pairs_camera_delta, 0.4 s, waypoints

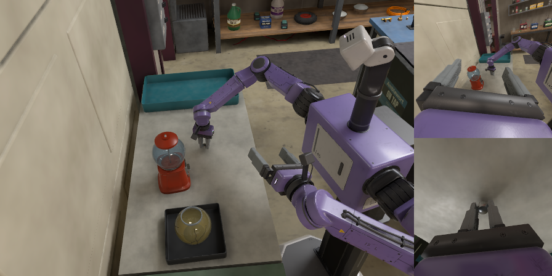R -12 36 1699, 6 73 68, -96 -15 24, 25. L 166 43 907, -38 -56 73, 88 1 47, 94. Base. Camera 1222, -6 -72 -69

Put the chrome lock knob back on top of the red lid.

R: position x=-15 y=-56 z=-73 rotation rx=-1.4 ry=-20.1 rz=-19.3 grip=-10 | L: position x=+1 y=+0 z=+0 | base forward=+0 left=+0 turn_left=+0.0
